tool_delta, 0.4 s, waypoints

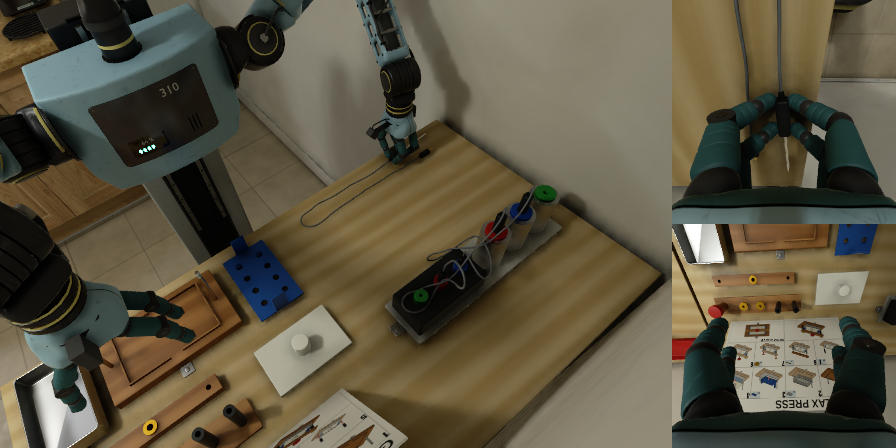R -283 460 165, 0 100 0, 82 0 57, 112, tips 19 -66 131, 19 66 131, -19 66 131, -19 -66 131. L 88 761 769, 0 100 0, -60 0 80, 10, tips 18 11 131, 19 -15 131, -19 -12 131, -19 14 130. Base. Camera 776, -7 81 59, 100 9 0

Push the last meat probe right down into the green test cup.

R500500500500500500500 L500501501500500500490t500461468i500551445m500550443r500450446
